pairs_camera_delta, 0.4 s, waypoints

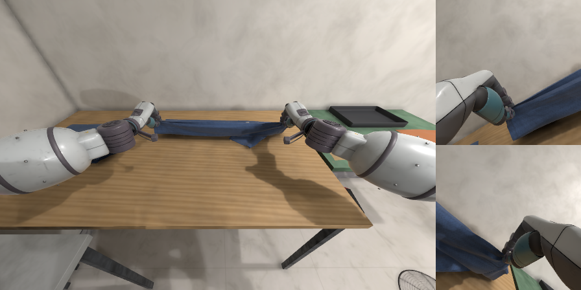R 314 -115 681, 8 12 99, -9 -99 12, 0, tips 20 47 154, 30 62 155, 6 61 155. L -286 -116 682, 1 12 99, 0 99 -12, 0, tips 23 -46 153, 30 -64 155, 6 -60 153. Base. Head 0 40. Camera 471, 0 -76 -64

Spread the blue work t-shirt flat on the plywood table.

R: position x=+1 y=-46 z=+1 rotation rx=-1.6 ry=+0.3 rz=+0.3 thumb thumb_x=+2 thumb_y=+19 thumb_z=-6 index index_x=+0 index_y=-10 index_z=-4 middle middle_x=+1 middle_y=-6 middle_z=-3 | L: position x=+0 y=-45 z=+1 rotation rx=-1.6 ry=-0.2 rz=+0.2 thumb thumb_x=+2 thumb_y=-30 thumb_z=-13 index index_x=-2 index_y=+23 index_z=-10 middle middle_x=+1 middle_y=+6 middle_z=-4 | base forward=+0 left=+0 turn_left=+0.0
